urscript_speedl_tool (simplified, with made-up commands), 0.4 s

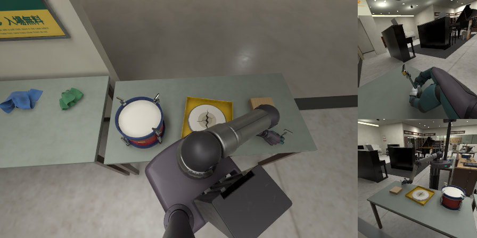R 660 988 366, 69 64 33, 54 -15 -83, 27, tips 16 24 124, 24 65 125, 6 69 125, -10 43 56, -22 42 50. Base. Head -33 63. Camera 1019, 0 89 45, 100 0 0

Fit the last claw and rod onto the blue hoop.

speedl(in_tool([-0.006, -0.002, 0.006, 0.00, 0.00, 0.00]), a=5)
rq_move(222)
set_thumb([0.000, 0.000, 0.000])
set_index([0.000, 0.000, 0.000])
set_middle([0.000, 0.000, 0.000])
set_ring([0.000, 0.000, 0.000])
set_little([0.000, 0.000, 0.000])
set_base([0.000, 0.000, 0.000])
set_head([0.00, 0.00])
